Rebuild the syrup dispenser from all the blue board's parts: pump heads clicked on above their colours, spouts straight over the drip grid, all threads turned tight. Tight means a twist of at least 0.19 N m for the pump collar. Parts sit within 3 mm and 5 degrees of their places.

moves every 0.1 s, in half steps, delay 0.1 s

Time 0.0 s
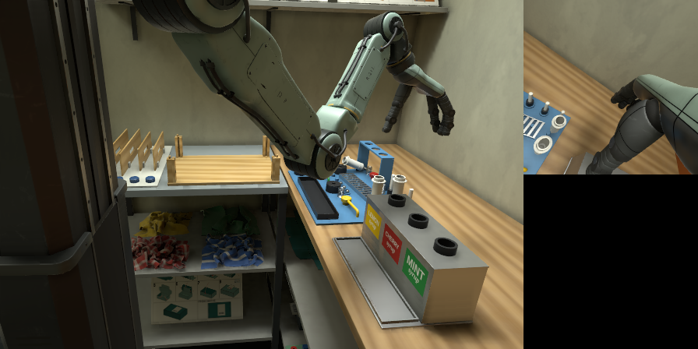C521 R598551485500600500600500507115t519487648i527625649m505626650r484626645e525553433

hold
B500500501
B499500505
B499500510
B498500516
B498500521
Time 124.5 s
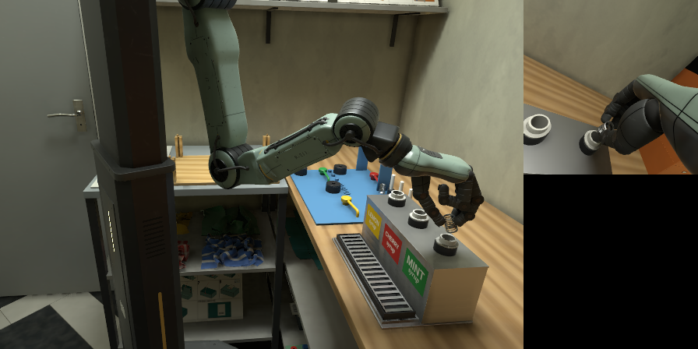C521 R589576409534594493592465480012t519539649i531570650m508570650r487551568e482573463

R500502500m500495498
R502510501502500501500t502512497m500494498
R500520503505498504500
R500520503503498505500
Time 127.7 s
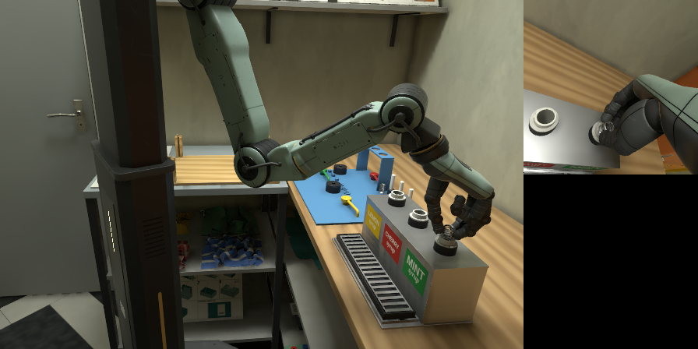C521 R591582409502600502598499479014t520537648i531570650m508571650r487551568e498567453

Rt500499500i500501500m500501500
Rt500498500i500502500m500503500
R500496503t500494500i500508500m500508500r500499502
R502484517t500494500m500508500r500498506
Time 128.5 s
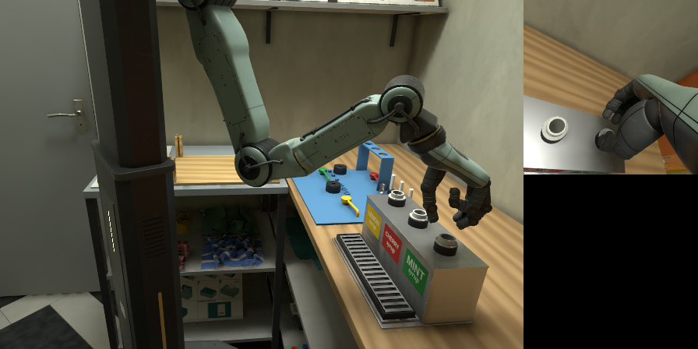C521 R592579417502600501598499479030t520531648i531580650m508581650r487548576e499568456

R516506604500500497500r500500502
R516510604
R514510602
R514510602
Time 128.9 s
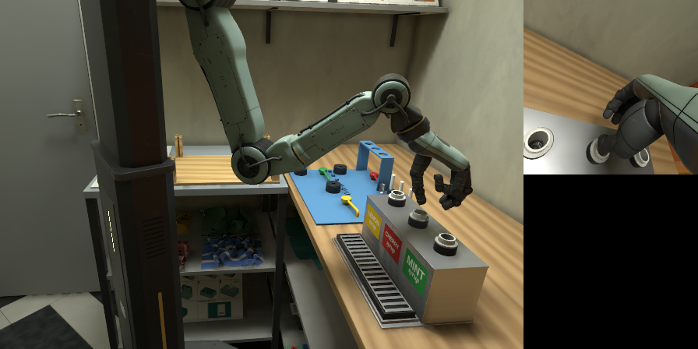C521 R596580440503600501598498478029t520532648i530580650m508581650r487548579e496570465

R516510604
R516512604500500497500
R517512602
R514512602
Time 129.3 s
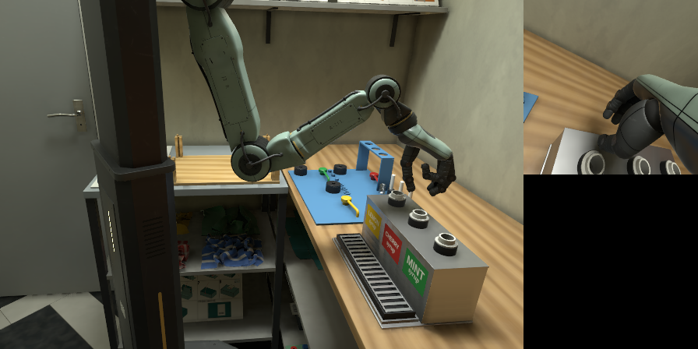C521 R599583463503600500598497478029t520532648i530580650m508581650r487548579e494571473

R514512602
R517514602500498497500
R517514602
R514514602
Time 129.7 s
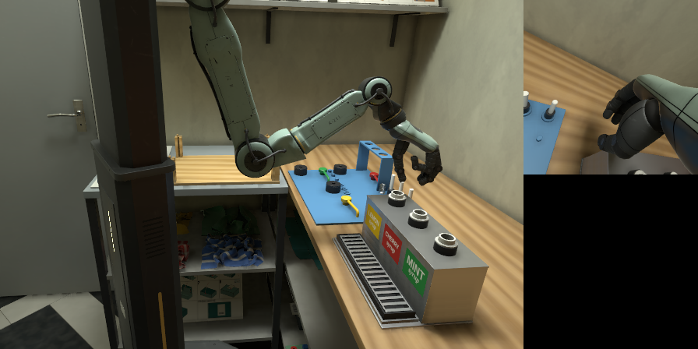C521 R603586486505600500598495479029t520532648i530580650m508581650r487548579e495571479

R514516602
R516516601501500498500
R516516601
R516518601500500497500
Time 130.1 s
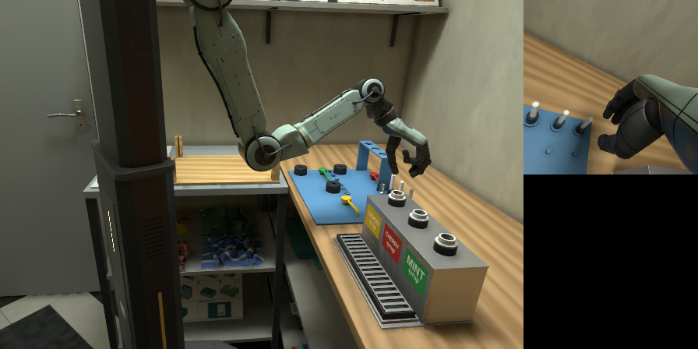C521 R606589509505600499598495478029t520532648i530580650m508581650r487548579e499569486

R514520599
R513518591
R512518580
R509520559
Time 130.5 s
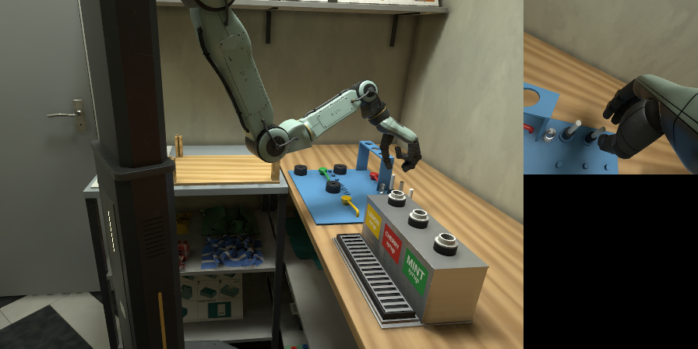C521 R610594530506600499597494478029t520532648i530580650m508581650r487548579e504566495

R505518538
R503510518
hold
hold
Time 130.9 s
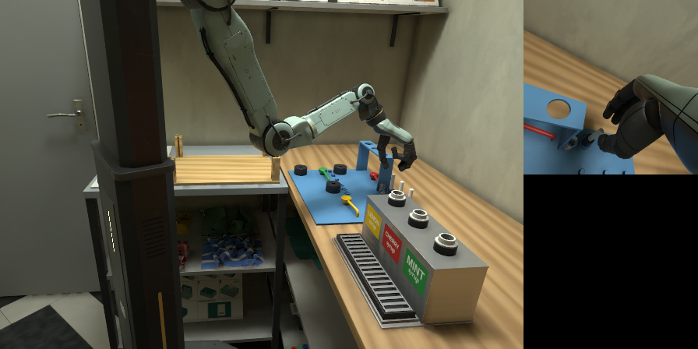C521 R611597540506600499597494478029t520532648i530580650m508581650r487548579e506564499

hold
hold
hold
hold
R500498497
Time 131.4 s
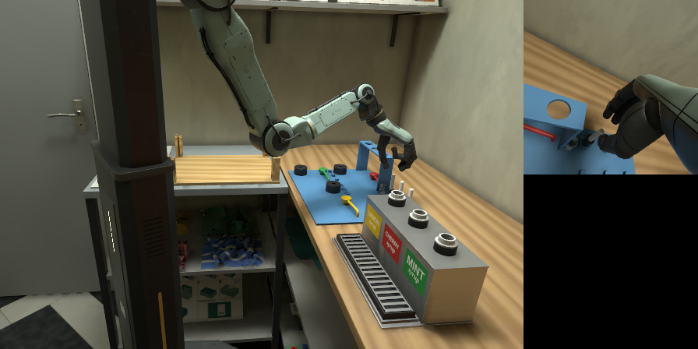C521 R611597540506600499597494479029t520532648i530580650m508581650r487548579e506564499

hold
R500500500
hold
hold
R500516500t500503500i500497500m500496499
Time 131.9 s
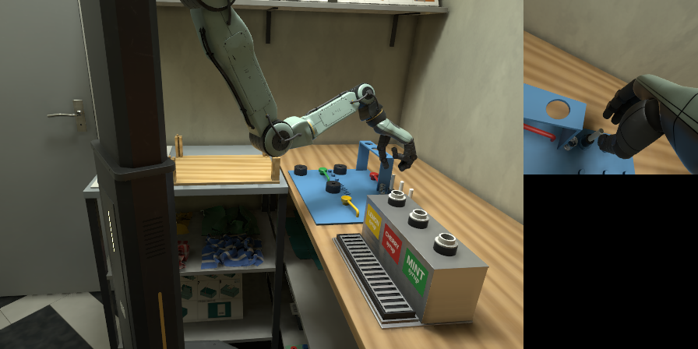C521 R611597540506600499597494479029t520532648i530580650m508581650r487548579e506564499

R501532498t500502500i500498500m500498499
R500534497t501510498i500495499m499494498r500500498
R500528500t500501500i500499500m500498500r500500501
R500524500t500503500i500498500m500499500r500500501
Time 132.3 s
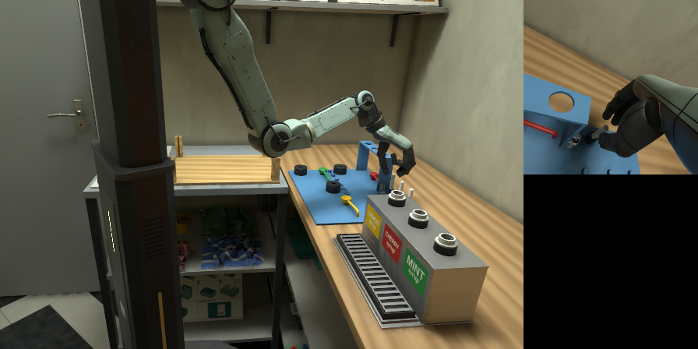C521 R611603539506600499597494478020t520537648i530576650m508577649r487548578e505564499

R500518500t500508498i499495499m500497499r500501498
R500508500t499498501i501500500m500501501r500501500
Rt499497501i500502500m500501501r500500501
hold
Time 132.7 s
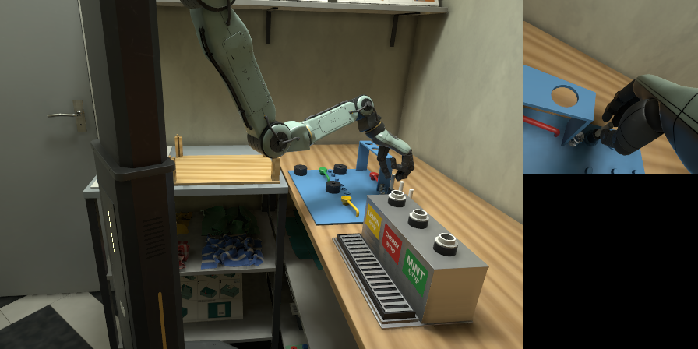C521 R612606539506600499597494478016t520540648i531574649m508575649r487549578e505565498

hold
Rt500504500i500497500m500496500
Rt500506500i500496500m500495500
Ri500496500m500495500
Rt500505500i500496500m500495500
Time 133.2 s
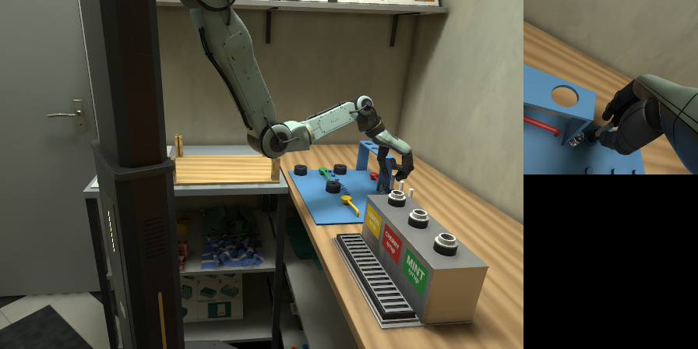C521 R611606540506600499597494479016t519539649i530574650m508574650r487548580e505565498

Rt500505500i500496500m500495500
Ri500496500m500495500
Rt500505500i500495500m500494500
Rt500500499i500495500m500499500
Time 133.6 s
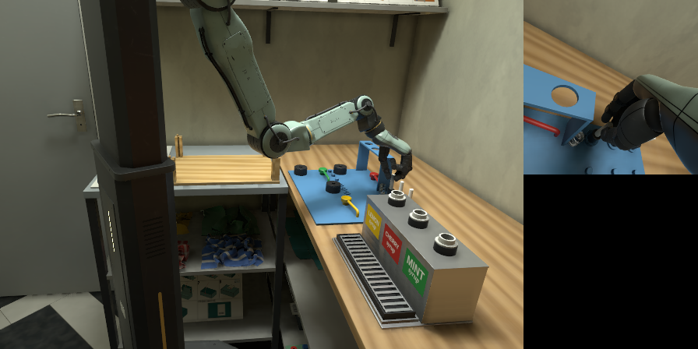C521 R611606539506600499597494479005t519544649i530570650m508568650r487548580e505565498

Ri500497500
Rt500505498i500499499m500498498r500500499
Rt501510498i499499499m500495498r500500497
Rr500500496
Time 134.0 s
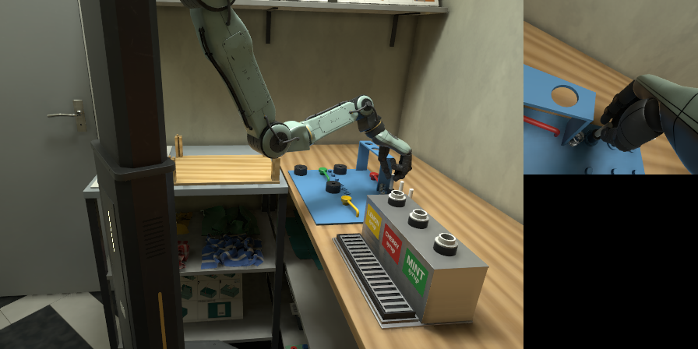C521 R611606539506600499597494479004t519544648i531567650m508567650r487548580e505565498

R500492500i499497499
R500478500t501506498r500500496
R500458497
R498442493498500499500t500506498r500500497
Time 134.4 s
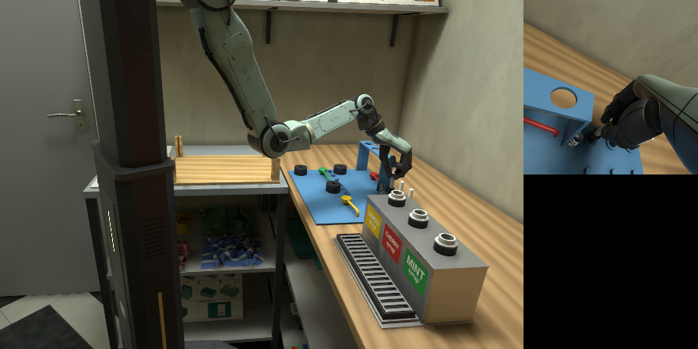C521 R611604539506600499597494479002t520546649i531568650m509566650r487548576e505565498

R495430481t500507497r500501497
R492420462498500499500t500508497i499496498r500501497
R488420441500500497500t500509497i499495498m499496498r500501497
R484428428500500497500r500501497
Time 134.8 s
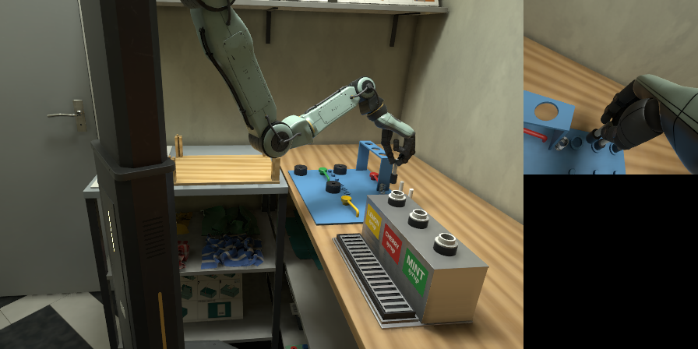C521 R610589535508600498597492479001t520546648i530568650m509565650r487549572e506564498

R483438416498500496500r500501497
R483448411498500496500m500496498r500501498
R481458407497500497500r500502498
R480464404498500496500
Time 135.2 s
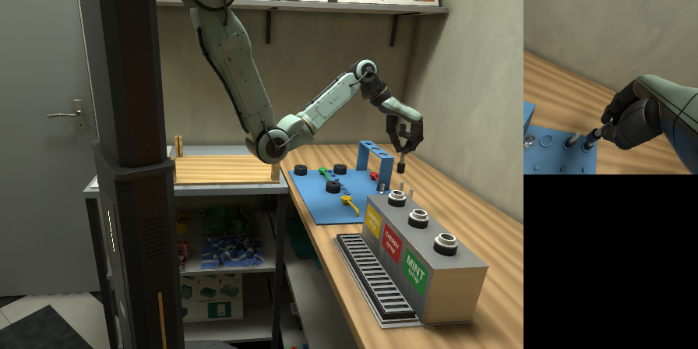C521 R607575517512599499597488479001t520547648i531568650m508565650r487550568e503567491

R480468401498500496500
R480472401497500495500
R481476400497500495500
R481480400498502496500
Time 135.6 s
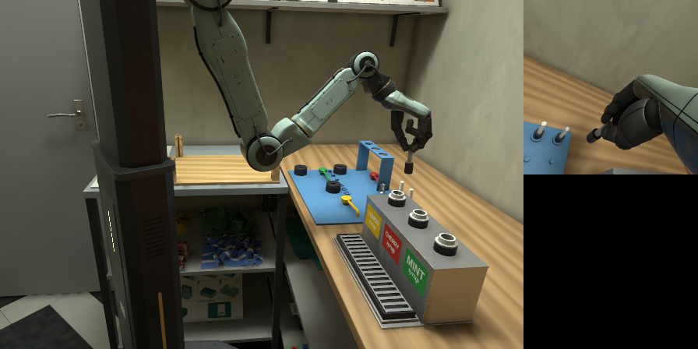C521 R603567496515599497597484480001t520547648i531568650m508565649r487552567e499569483

R479484400498502496500
R479486400498500493500
R480488398498500493500
R480490398497502495500
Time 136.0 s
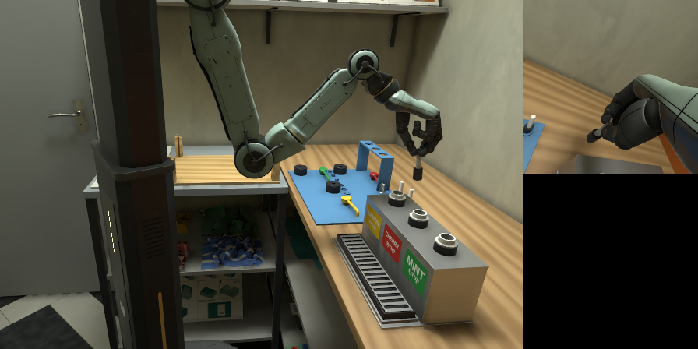C521 R599563473520598497596480480001t520547648i531568650m508565649r487552567e494571476

R480492398497502495500
R479494400498500496500
R479496400498500496500
R480498398497500495500
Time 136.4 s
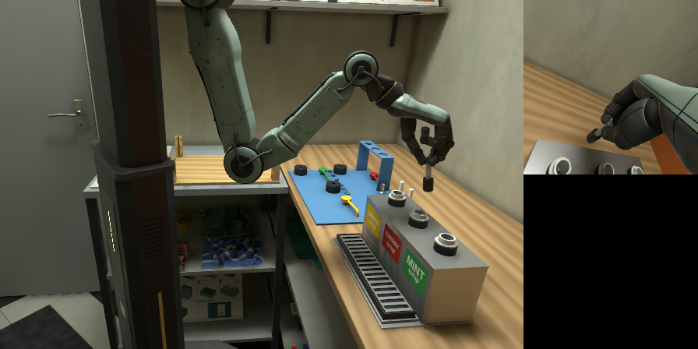C521 R594561450524597496595476480001t520547648i531568650m508565649r487552567e490572470

R480498398497502495500
R480500398498502496500
R480504404498500496500
R483504414
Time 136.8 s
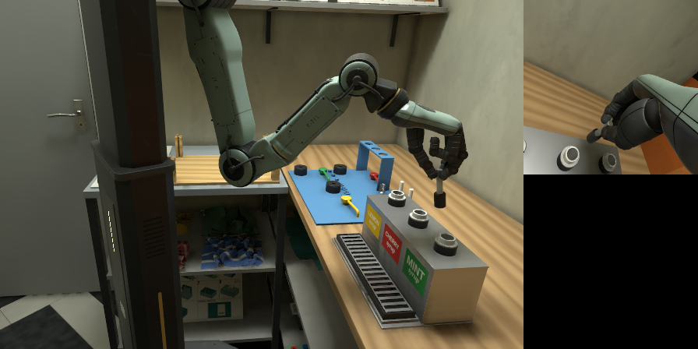C521 R590561427528596494594472480001t520547648i531568650m508565649r487552567e489572463

R487506430498502499500
R491506448498502499500
R494506469
R497502487
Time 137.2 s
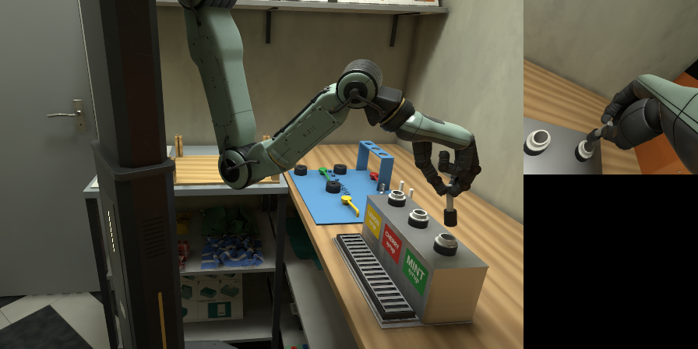C521 R587562411529595494593470480001t520547648i531568650m508565649r487552567e489571458

Rt499507498m500497499
Rt499505499i499496499m500498500
Rr500499501
R497508503501500498500m500498499
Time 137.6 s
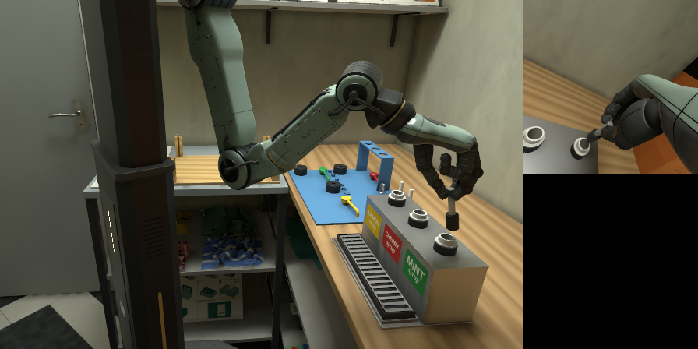C521 R587563410529595494593470480001t519546648i531568650m508565650r487552567e489571457

R495524503504500495500
R493530502
R496522502501498498500
R499512502502498501500
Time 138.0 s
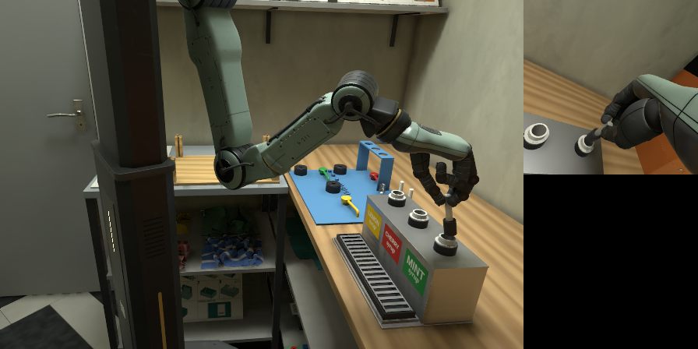C521 R586566410531595495593469479001t519546649i530568650m508565650r487551568e486572460

R500504500501500506500
R506500499501500511500
R513498497503500518500
R518500497505500522500
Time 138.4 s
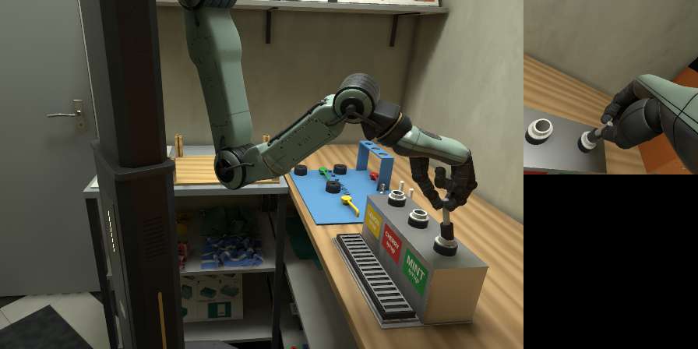C521 R586568410527596496594473480001t519546649i530568650m508565650r487551568e487571459

R522502495507500524500
R519510495505500519500
R513522497503500513500t500508497i499495498m500497498
R506528499501500506500t500506498i500496498m500498499
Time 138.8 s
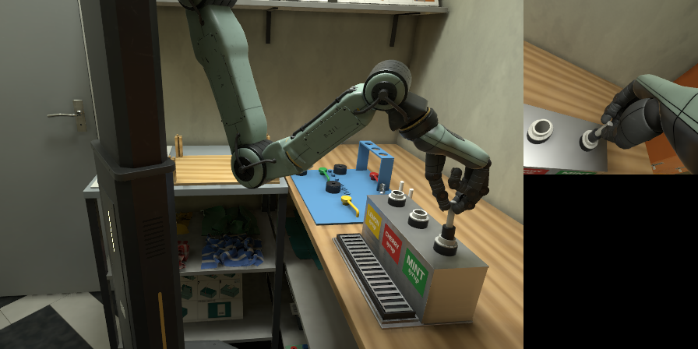C521 R589570409511599500597489479001t519546649i530568650m508565650r487551568e498567452

R502524501
R499518502
Ri499496499
R500502500
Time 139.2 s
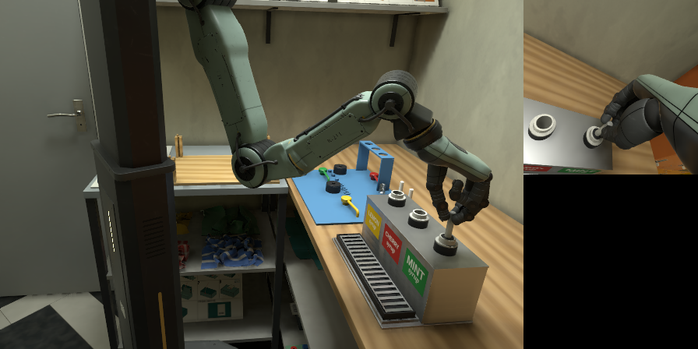C521 R590575409508600500597492479001t519546648i531568649m508565650r487551568e497568453

hold
hold
hold
hold
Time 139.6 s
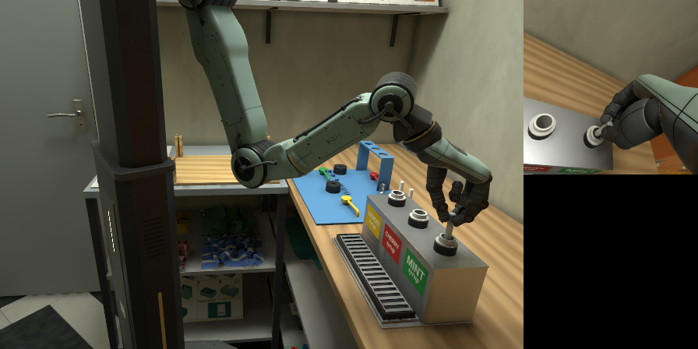C521 R590575409509600500597492479001t519546648i531568650m508565650r487551568e497568453

R500502500t500503499i499498499m500499499
Rt500501500i500499500m500499500
R500502500t500499500i500501500m500501500
Rt500499500
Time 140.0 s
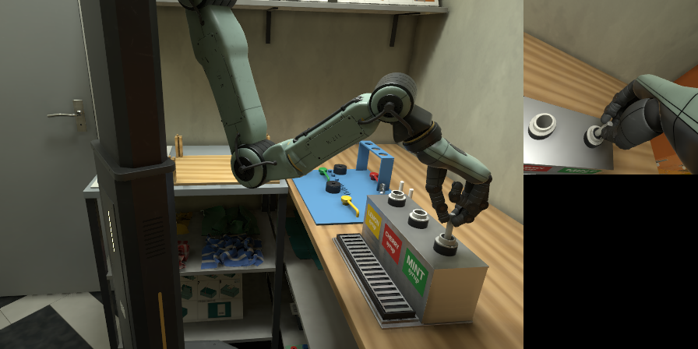C521 R590576409509600500597492479002t519546648i531568650m508566650r487551568e497568454

Rt500499500i500501500m500502500
R500500500t500499500i500502500m500502500
R500498500t500495500i500505500m500506500r500500501
R500496500t500491500i500510500m500512500r500498505
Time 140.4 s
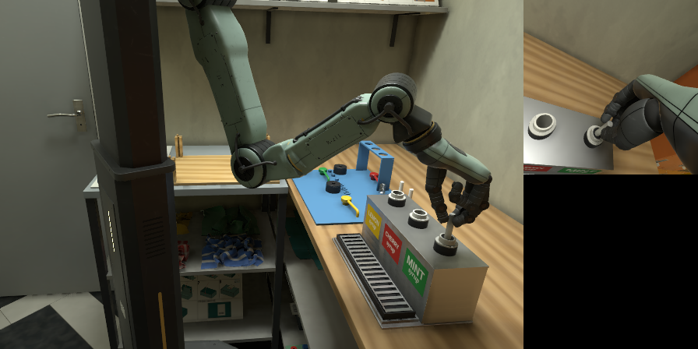C521 R590576409509600500597492479005t519545649i531570650m508567650r487551568e497568454

Rt500489500i500512500m500513500r500497508
R500494500t500490500m500510500r500497508
R501476506i499504500r500499506
R502462517i499500500r500500504
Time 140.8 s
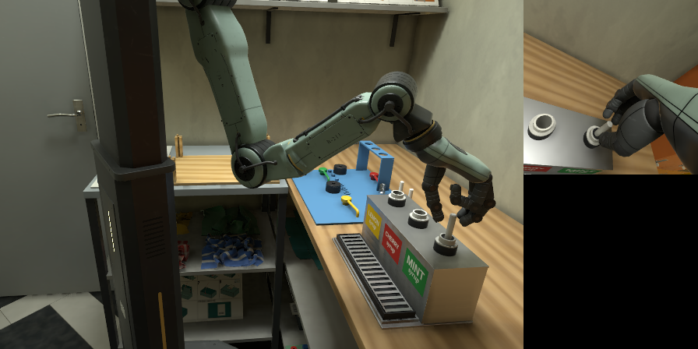C521 R590575409509600500597492479028t519534649i531582650m508580650r487548575e497568453

R506476549
R511498581502500501500i500499500
R513514601r500500501
R513518607503498500500
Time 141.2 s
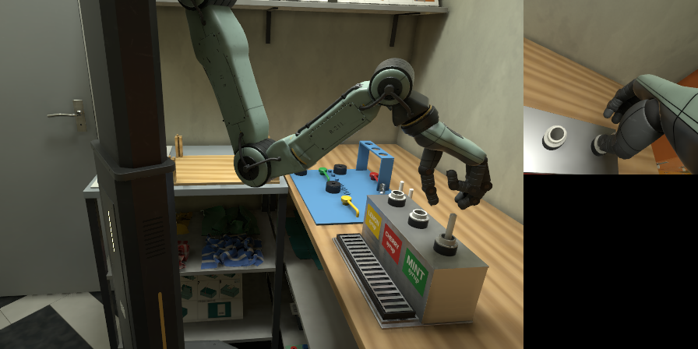C521 R591570419508600501597492479032t519531649i530582650m508582650r487548579e498568457

R512520605
R513522604503498500500
R513524604
R512524605503498500500
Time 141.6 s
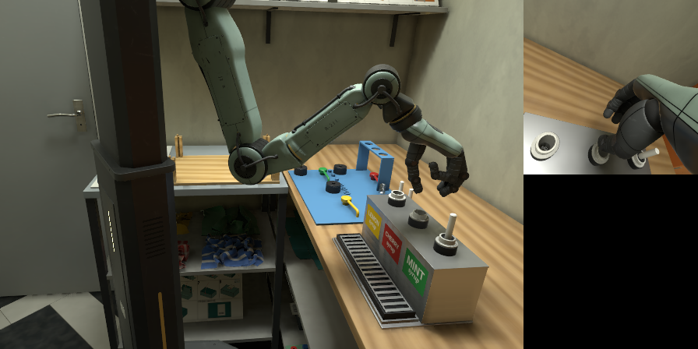C521 R594575443508600502598492480032t519531649i531582650m508582650r487548580e494571466

R512524605504498501500
R513524604504498501500
R514526602504496498500
R513528604504496498500
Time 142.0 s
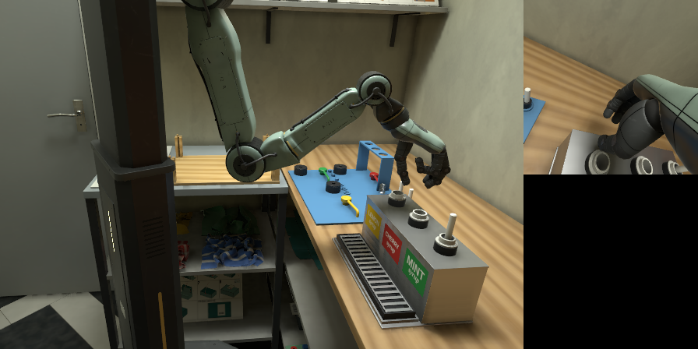C521 R597580467507600504598493480032t519531649i531582650m508582650r487548580e491572473

R512528603
R512528603504498501500
R513528604
R514528602504498498500
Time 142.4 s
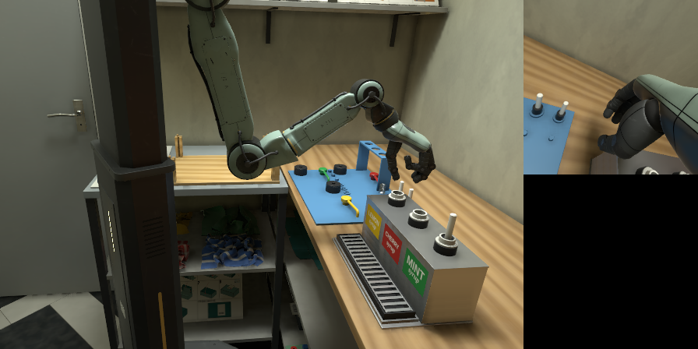C521 R600586490507600506598494482032t519531649i531582650m508582650r487548580e490572478

R513530601504498498500
R513530601504498501500
R512532603504498501500
R514534602504498498500
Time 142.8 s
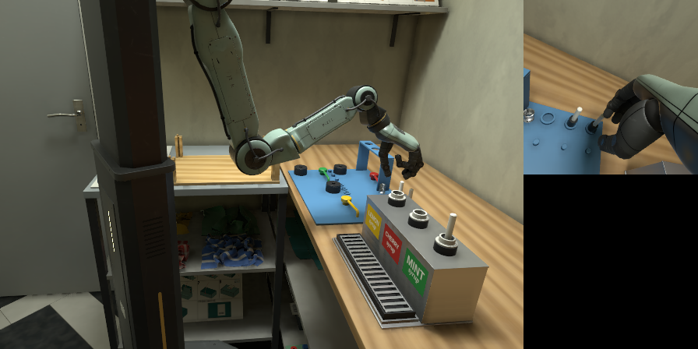C521 R603593513507599508598495483032t519531649i531582650m508582650r487548580e493571484

R513536601
R513536598503498500500
R512538587
R510538573503498500500
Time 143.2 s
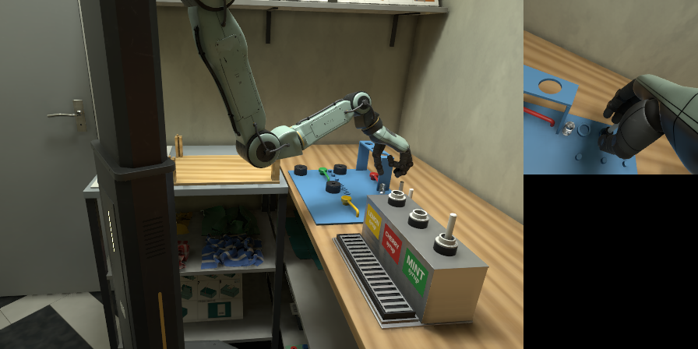C521 R606601536507599509599495484032t519531649i531581650m508582650r487548580e498569492

R507536552
R503532531
R501518514
hold
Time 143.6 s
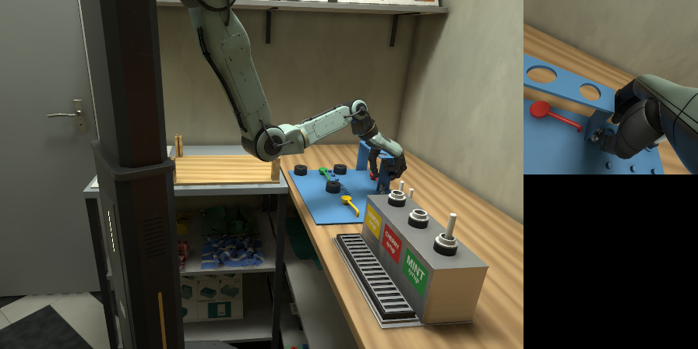C521 R607609548507599510599495485032t519531649i531582650m508582650r487548580e501567497

hold
hold
R501516498
R503530497
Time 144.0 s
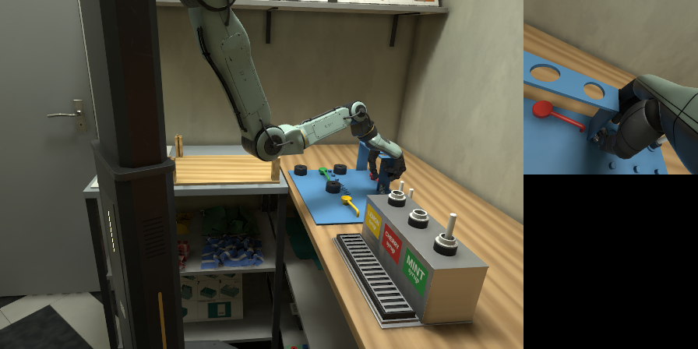C521 R607610548507599511599495485032t519531649i531581650m508582650r487548580e501567497

R501534496
R501528498
R500522500
R500516500
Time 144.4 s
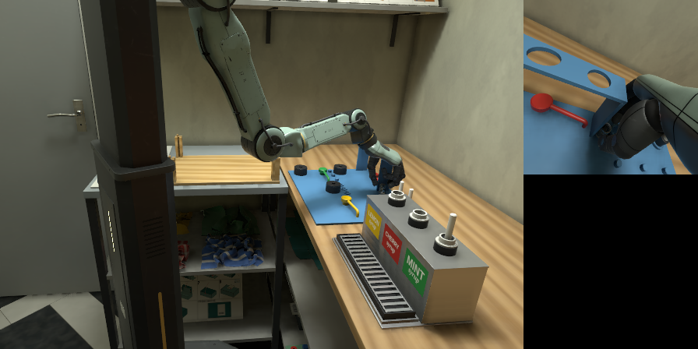C521 R608617548507599511599495485032t519531649i531581650m508582650r487548580e500567496

hold
R500502500
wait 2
Rt500503500i500497500m500497500
Rt500505500i500495500m500495500
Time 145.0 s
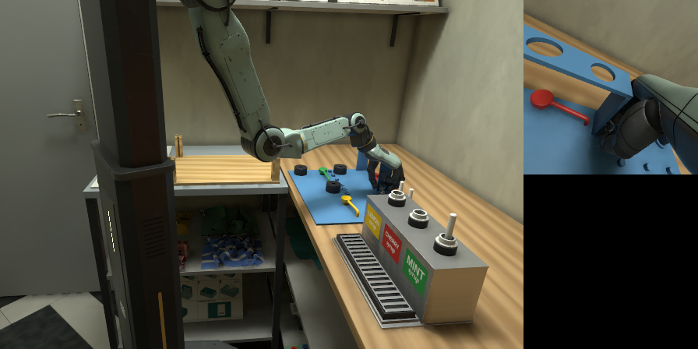C521 R608619548507599511599495485032t519531649i531581650m508582650r487548580e500567496

hold
Rt500504500i500495500m500495500
Rt500504500i500495500m500495500
Ri500495500m500495500
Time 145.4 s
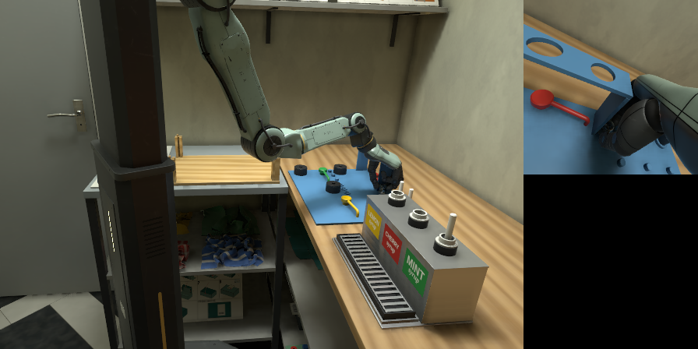C521 R608619548507599511599495485020t519536649i531576650m508576650r487548580e500567496

Rt500504500i500495500m500495500
Rt500499500i500499500m500495500
Rt500501500i500499500m500499500
Rt501508498i499496499m500498499r500500499
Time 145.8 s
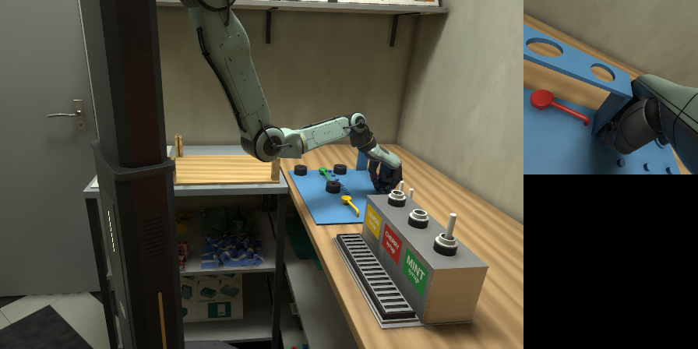C521 R608619548507599511599495485016t519537649i531572650m508571650r487548580e500567496

Rt502516496i499493498m499496497r500500496
Rt501514496i499494498
R500492500t501513496i499492497m499494497r500500496
R500476500r500500497
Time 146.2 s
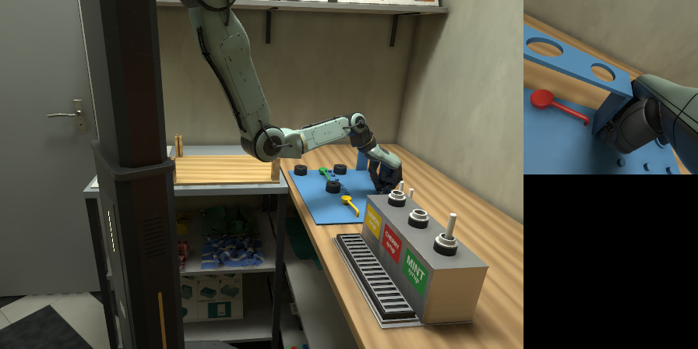C521 R608619548507599511599495485012t519540648i531572650m508571649r487548576e500567496

R498460493r500500497
R495450478501500498500t501513496r500500497
R491444457500500497500t502514496i498491497m500494498r500501497
R486442435500500497500t502516495i498490497r500501497
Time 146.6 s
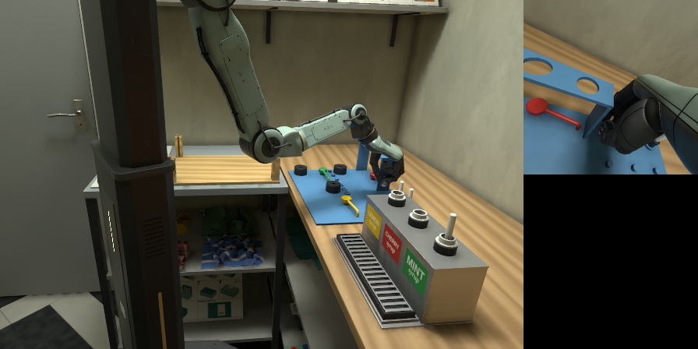C521 R607609545508599511599494485012t519540648i531572650m507570649r487548572e499567495

R483446416498500496500t502517495m500493498r500501497
R481452410498500493500r500501497
R481458407498502493500m500493497r500501498
R480462404498502493500r500502499
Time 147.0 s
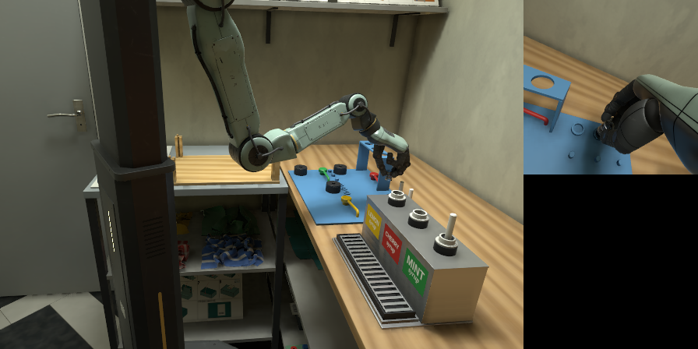C521 R603598526513599511598489485011t519541648i531572650m508570650r487550569e492571488

R480464404498500493500
R480466404498500493500
R482468402498502493500
R480470401498502490500
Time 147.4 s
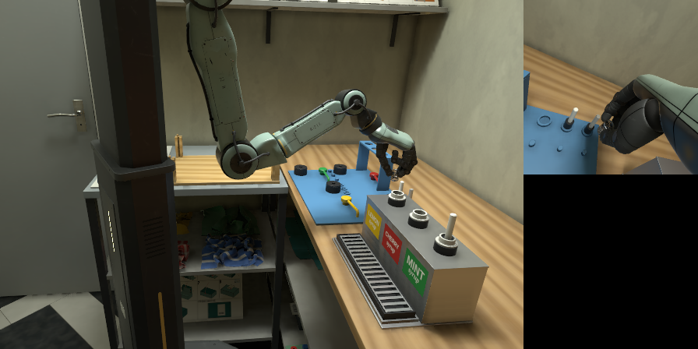C521 R599589505518598510597483484011t519541648i531572650m508570650r487551568e483573480

R479470403498502490500
R479472403496502492500
R480474401496502492500
R480476401498502490500
